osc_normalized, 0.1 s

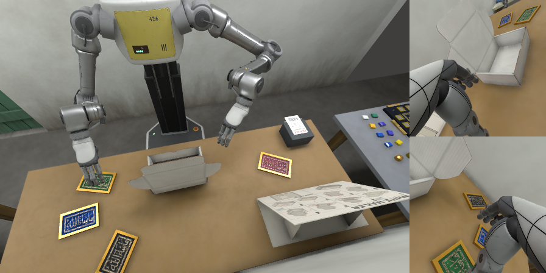R 593 -256 133, 13 -8 -99, 96 24 11, 104, tips 9 -11 132, 25 113 134, 7 115 134, -11 116 130. L 509 300 163, 6 -5 -100, -76 65 -8, 104, tips 9 10 133, 25 -112 135, 6 -113 135, -12 -113 132. Base. Camera 983 130 877, -55 8 -83, 14 99 0

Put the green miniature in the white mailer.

[-0.002, -0.049, -0.004, 0.025, 0.027, -0.104, -0.99, 0.000, 0.000, 0.000, 0.000, 0.000, 0.000, 0.000, 0.000, 0.000, 0.000, 0.000, 0.000, 0.000, 0.000, 0.000, 0.000, 0.000, 0.000, -1.00, 0.000, 0.000, 0.000, 0.000, 0.000, 0.000, 0.000, 0.000, 0.000, 0.000, 0.000, 0.000, 0.000, 0.000, 0.000]
